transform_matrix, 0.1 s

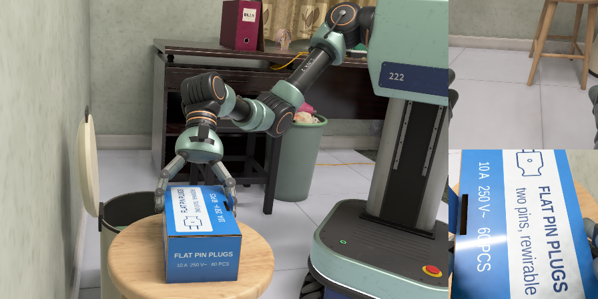R 686 -297 519, 55 34 -76, 60 -80 8, 110, tips 0 -66 146, 12 61 147, -12 62 147. L 405 262 413, 71 -64 -29, -67 -74 -2, 126, tips 0 75 145, 12 -74 147, -12 -74 147. Camera 1233 45 838, -84 -45 -31, -50 86 9
right matrix: 0.579 0.600 0.552 0.686 0.501 -0.796 0.340 -0.297 0.643 0.080 -0.762 0.519; gripper: 0.110; thumb: 0.000 -0.066 0.146; index: 0.012 0.061 0.147; middle: -0.012 0.062 0.147
left matrix: 0.207 -0.670 0.713 0.405 -0.207 -0.742 -0.637 0.262 0.956 -0.015 -0.292 0.413; gripper: 0.126; thumb: 0.000 0.075 0.145; index: 0.012 -0.074 0.147; middle: -0.012 -0.074 0.147

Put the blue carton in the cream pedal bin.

right matrix: 0.581 0.597 0.553 0.685 0.499 -0.798 0.337 -0.298 0.643 0.080 -0.762 0.525; gripper: 0.093; thumb: 0.000 -0.055 0.148; index: 0.012 0.050 0.148; middle: -0.012 0.052 0.148
left matrix: 0.206 -0.670 0.713 0.405 -0.207 -0.742 -0.637 0.263 0.956 -0.016 -0.292 0.413
